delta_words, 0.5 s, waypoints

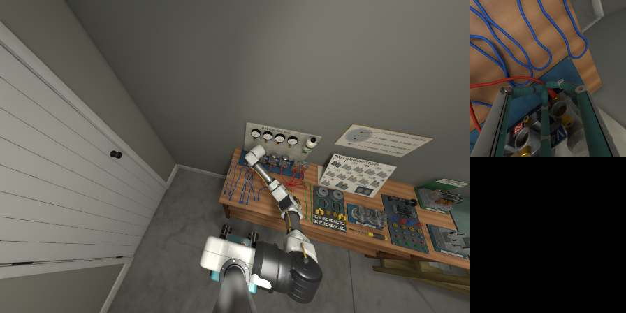R 120 1131 614, -9 96 26, -14 -27 95, 6, tips 0 -10 199, 11 -5 200, -4 -5 199. Base. Camera 1184, 0 86 51, 100 0 0

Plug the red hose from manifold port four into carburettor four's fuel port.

R left 2 down 2 near 8 tipaway 1 close 6t500500499i496509497m497509498 B500500500
